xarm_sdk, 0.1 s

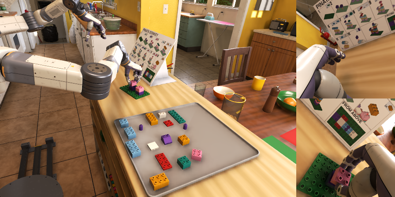R 665 -240 57, 1 0 -100, 99 -10 1, 27, tips 15 25 124, 23 67 125, 7 67 126, -10 43 56, -22 42 51. L 624 32 248, 0 0 -100, -100 0 0, 96, tips 15 12 123, 21 -106 124, 4 -106 125, -13 -107 122, -28 -104 102. Camera 29 -944 495, 64 59 -50, 69 -72 4
right.set_servo_cartesian([665.3, -240.4, 56.9, 179.4, -0.2, 84.2])
right.set_gripper_position(237)
right.move_thumb(15.5, 25.5, 124.1)
right.move_index(23.4, 67.5, 125.3)
right.move_middle(6.7, 67.1, 125.5)
right.move_ring(-9.9, 42.8, 56.4)
right.move_little(-22.1, 41.7, 51.3)
left.set_servo_cartesian([624.1, 31.7, 247.9, 180.0, 0.0, -89.9])
left.set_gripper_position(850)
left.move_thumb(15.1, 12.0, 123.1)
left.move_index(21.1, -105.7, 124.2)
left.move_middle(4.0, -106.2, 125.3)
left.move_ring(-12.5, -106.9, 121.6)
left.move_little(-28.1, -104.4, 102.2)

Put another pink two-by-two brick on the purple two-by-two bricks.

right.set_servo_cartesian([665.4, -240.5, 53.9, 179.3, 0.2, 85.1])
right.set_gripper_position(109)
right.move_thumb(16.5, 39.7, 120.4)
right.move_index(22.8, 60.3, 123.4)
right.move_middle(6.3, 60.0, 123.2)
right.move_ring(-10.0, 42.2, 56.6)
right.move_little(-21.7, 41.7, 51.2)
left.set_servo_cartesian([624.2, 31.7, 247.8, 180.0, 0.0, -89.9])
